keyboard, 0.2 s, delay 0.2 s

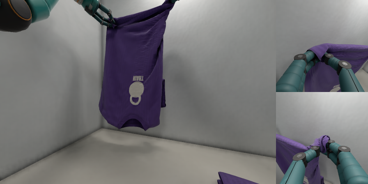R 150 -401 389, -1 15 99, 100 0 1, 0, tips 0 -3 145, 12 4 148, -12 3 147. L -145 -389 515, 67 16 73, 74 -2 -67, 0, tips 0 5 146, 12 -4 148, -12 -6 147. Base. Head 10 0. Camera 307, 0 0 100, 100 0 0

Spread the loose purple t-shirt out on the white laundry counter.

-
